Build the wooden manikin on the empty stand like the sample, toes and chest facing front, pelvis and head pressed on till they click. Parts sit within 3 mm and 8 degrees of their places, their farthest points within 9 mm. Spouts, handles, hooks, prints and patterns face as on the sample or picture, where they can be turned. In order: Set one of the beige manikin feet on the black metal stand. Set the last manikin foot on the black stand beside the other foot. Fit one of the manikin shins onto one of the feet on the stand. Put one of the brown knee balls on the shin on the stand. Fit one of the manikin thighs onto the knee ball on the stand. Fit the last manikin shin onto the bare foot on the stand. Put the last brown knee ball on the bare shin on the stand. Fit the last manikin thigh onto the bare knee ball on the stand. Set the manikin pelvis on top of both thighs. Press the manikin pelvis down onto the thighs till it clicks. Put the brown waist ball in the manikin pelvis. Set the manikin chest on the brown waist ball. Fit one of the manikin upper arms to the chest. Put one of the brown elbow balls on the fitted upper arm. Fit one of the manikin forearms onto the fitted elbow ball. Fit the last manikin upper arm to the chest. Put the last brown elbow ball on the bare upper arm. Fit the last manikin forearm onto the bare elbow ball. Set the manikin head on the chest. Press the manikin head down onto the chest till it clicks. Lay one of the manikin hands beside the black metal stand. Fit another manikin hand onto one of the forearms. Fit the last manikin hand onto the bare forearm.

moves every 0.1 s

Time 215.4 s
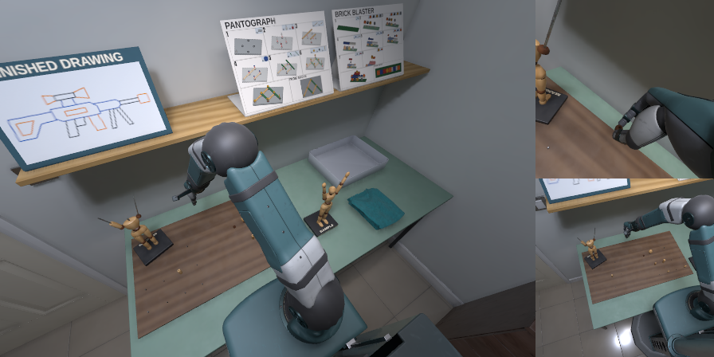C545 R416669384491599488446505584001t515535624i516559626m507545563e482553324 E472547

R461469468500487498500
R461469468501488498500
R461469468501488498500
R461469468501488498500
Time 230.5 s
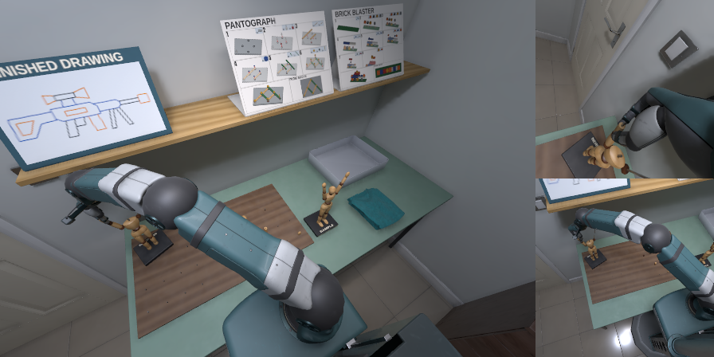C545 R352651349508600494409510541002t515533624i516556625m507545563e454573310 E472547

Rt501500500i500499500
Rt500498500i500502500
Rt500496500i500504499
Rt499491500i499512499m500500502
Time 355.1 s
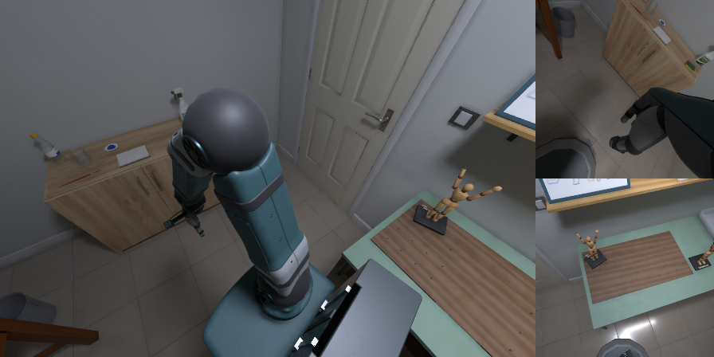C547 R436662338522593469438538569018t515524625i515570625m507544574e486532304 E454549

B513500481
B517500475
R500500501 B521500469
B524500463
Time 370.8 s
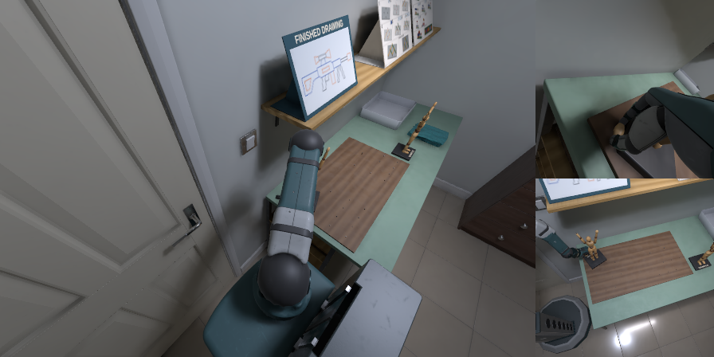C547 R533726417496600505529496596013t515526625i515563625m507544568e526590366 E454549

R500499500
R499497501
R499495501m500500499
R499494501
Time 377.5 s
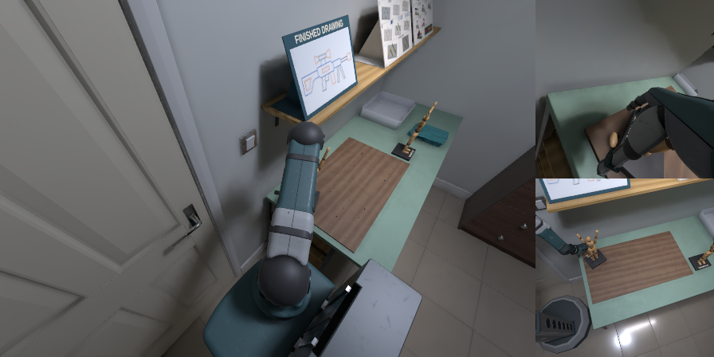C547 R531718418496600505528496596070t515489623i515605624m506544574e524582364 E454549

hold
R501501496499499499500t500499500
R501503489498498499500
R502505485497498498500
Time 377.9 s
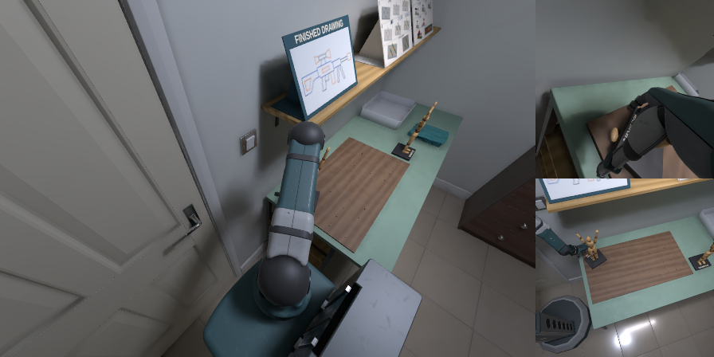C547 R532719415497600503526497596072t515487623i515605623m506544574e524582364 E454549

R502506483496498498500
R502509485496498498500
R503512488
R502514493499499499500
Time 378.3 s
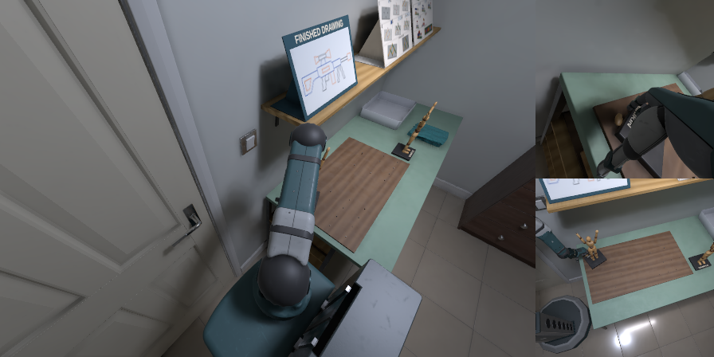C547 R533723409499600499524501597072t515488623i515605623m506544574e526583364 E454549

R501514497
R501510499
hold
hold
hold
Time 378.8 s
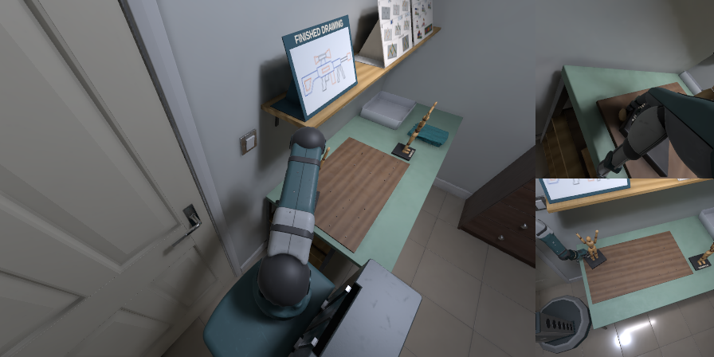C547 R533726409500600499523501597072t515488623i515605623m506544574e526587365 E454549

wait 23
R499501499
R499501497499500501500
R499501497
R499500497500500500500
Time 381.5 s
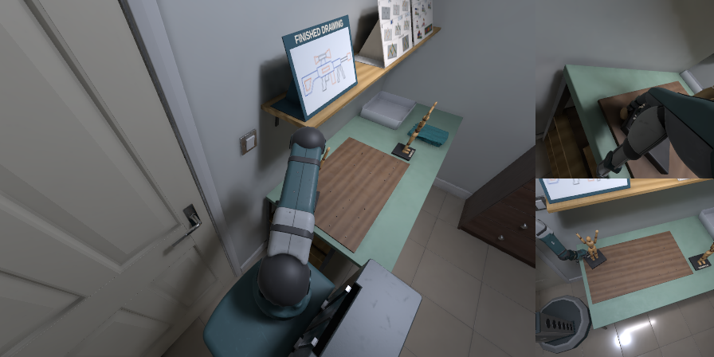C547 R533727408500600498524502597072t515488623i515605623m506544574e526587365 E454549

R498500497
R498499498
R497500499
R496500499500499500500
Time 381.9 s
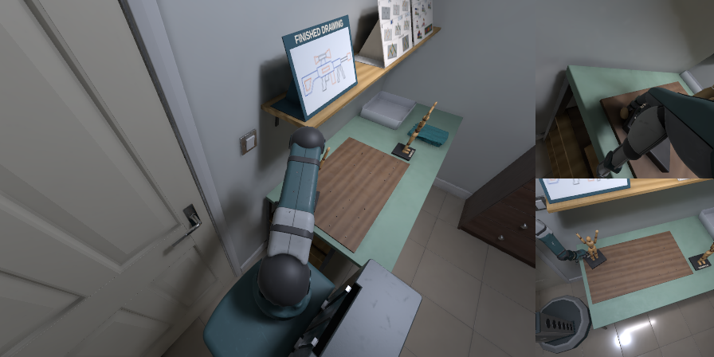C547 R532727407499600498523502597072t515488623i515605623m506544574e526587365 E454549

R496500499
R496500499
R497500499500499500500
R497500499
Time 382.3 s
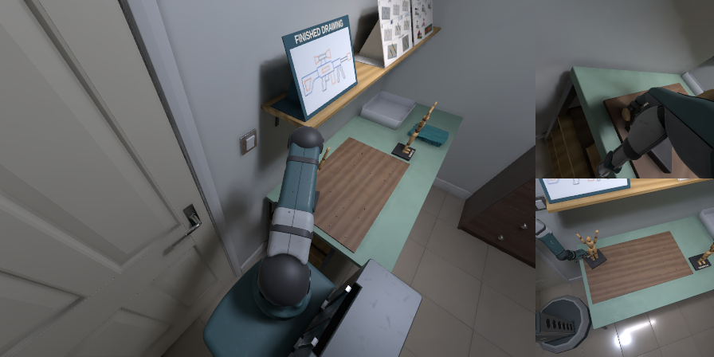C547 R530727407500600498522502598072t515488623i515605623m506544574e525587366 E454549

hold
hold
hold
hold
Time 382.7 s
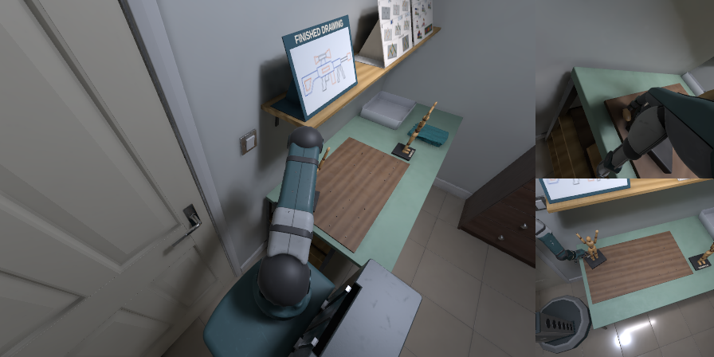C547 R530727407500600498522502598072t515488623i515605623m506544574e525587366 E454549

hold
hold
hold
hold
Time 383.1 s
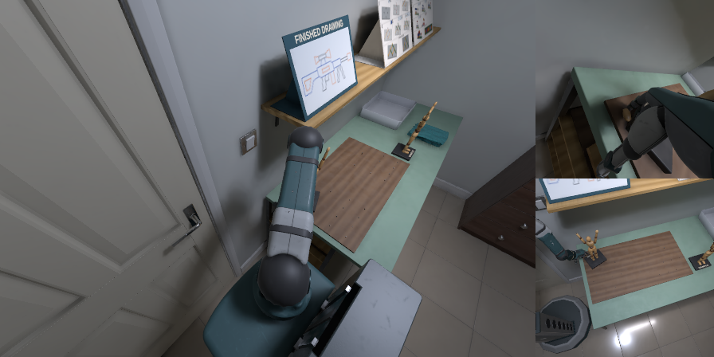C547 R530727407500600498522502598072t515488623i515605623m506544574e525587366 E454549

hold
hold
hold
hold
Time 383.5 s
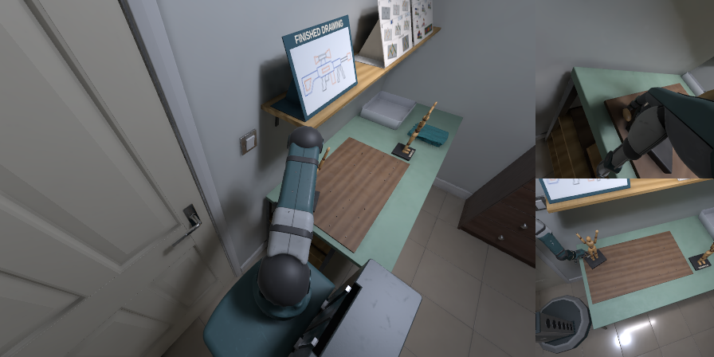C547 R530727407500600498522502598072t515488623i515605623m506544574e525587366 E454549

hold
hold
hold
hold
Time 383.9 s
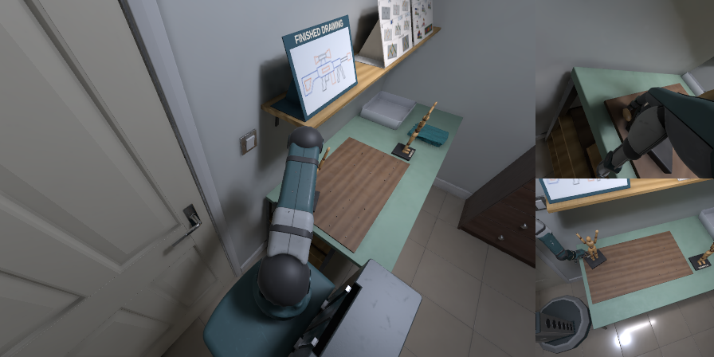C547 R530727407500600498522502598072t515488623i515605623m506544574e525587366 E454549

hold
hold
hold
hold
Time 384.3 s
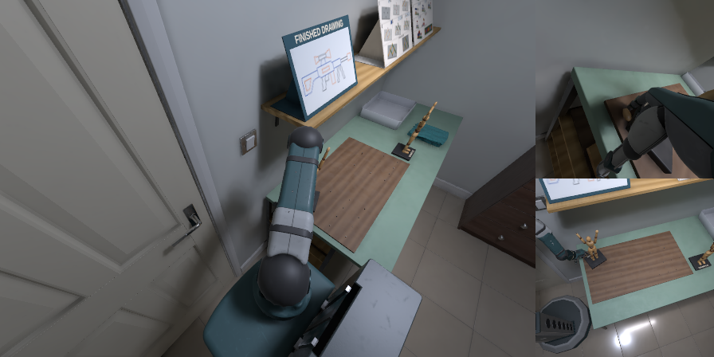C547 R530727407500600498522502598072t515488623i515605623m506544574e525587366 E454549

hold
hold
hold
hold
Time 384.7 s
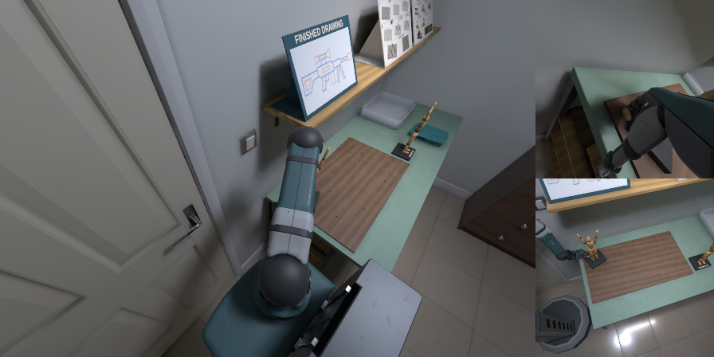C547 R530727407500600498522502598072t515488623i515605623m506544574e525587366 E454549

hold
hold
hold
R500497501
